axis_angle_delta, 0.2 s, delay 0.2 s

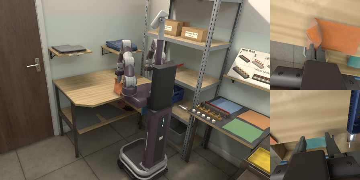R 412 -358 917, -6 0 -100, 0 -100 0, 51. L 414 52 943, 3 5 -100, 0 -100 -5, 8. Base. Camera -1127 1117 1744, 69 -58 -43, -62 -78 6

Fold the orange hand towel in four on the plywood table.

right position: 0.0 0.0 0.0
left position: 0.0 -6.6 -1.3; rotation: 0.97 -0.20 -0.10 4.5; gripper: 0.5
base: 0.0 0.0 0.0
